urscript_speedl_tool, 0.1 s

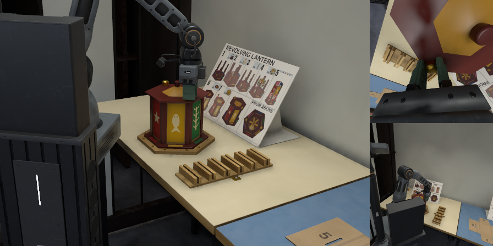R 27 455 1385, 1 100 0, 20 -1 98, 23. Base. Camera 1449, 1 37 93, 100 -2 0

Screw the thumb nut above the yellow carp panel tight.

speedl(in_tool([0.000, -0.003, 0.001, 0.00, -0.01, 1.34]), a=5)
rq_move(209)
set_base([0.000, 0.000, 0.00])
